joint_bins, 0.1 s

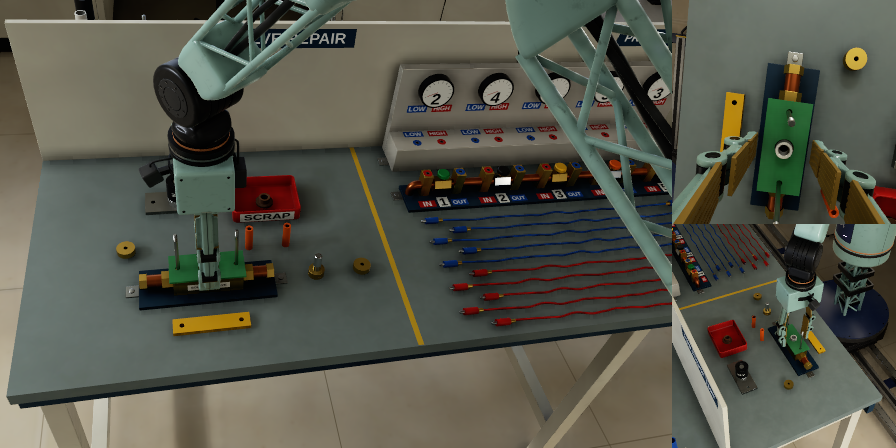R joints -39 50 91 0 39 -51, 702 536 70, 0 0 -100, 100 0 0, 72. Torso joints 157. Camera 5 567 876, 66 -23 -71, -21 -97 12

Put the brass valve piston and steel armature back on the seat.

128 127 128 128 129 128 105 128
